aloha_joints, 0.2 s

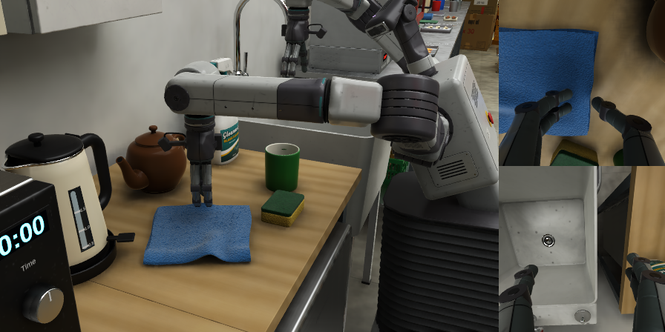R joints 157 14 -82 94 129 -102 -4, 544 42 191, 0 0 -100, 0 100 0, 126, tips 0 -75 146, 12 74 147, -12 74 147. L joints 37 118 -12 86 -62 89 -73, 552 581 46, 0 -1 -100, 44 -90 1, 28, tips 0 23 146, 12 -22 147, -12 -22 147. Torso joints 25. Camera 96 1353 501, 38 -83 -40, -91 -41 0
[0.638, 2.064, -0.209, 1.509, -1.073, 1.557, -1.270, 0.22, 0.000, 0.023, 0.146, 0.012, -0.022, 0.147, -0.012, -0.022, 0.147, 2.734, 0.253, -1.439, 1.639, 2.251, -1.789, -0.062, 1.00, 0.000, -0.075, 0.146, 0.012, 0.074, 0.147, -0.012, 0.074, 0.147, 0.025]

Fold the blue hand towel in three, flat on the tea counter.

[0.585, 2.092, -0.176, 1.540, -1.092, 1.535, -1.230, 0.24, 0.000, 0.023, 0.146, 0.012, -0.022, 0.147, -0.012, -0.023, 0.147, 2.734, 0.253, -1.438, 1.639, 2.251, -1.789, -0.062, 1.00, 0.000, -0.075, 0.146, 0.012, 0.074, 0.147, -0.012, 0.074, 0.147, 0.025]
